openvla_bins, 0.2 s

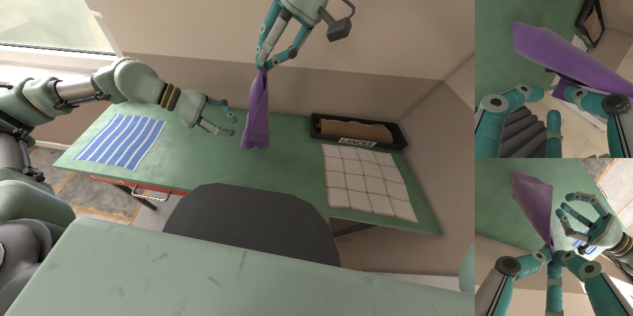R 56 -205 336, -41 44 80, -91 -21 -35, 0, tips 0 -10 148, 4 4 149, -6 4 148. L -24 -88 451, 82 33 47, 39 -92 -4, 28, tips 0 22 147, 19 -11 147, -19 -11 146. Base. Head 10 56. Camera 1244, 0 -56 -83

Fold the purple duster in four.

128 128 128 128 128 128 88 128 128 128 128 128 128 128 128 128 137 132 123 151 131 136 51 128 128 128 128 128 128 128 128 128 128 128 128 128 128
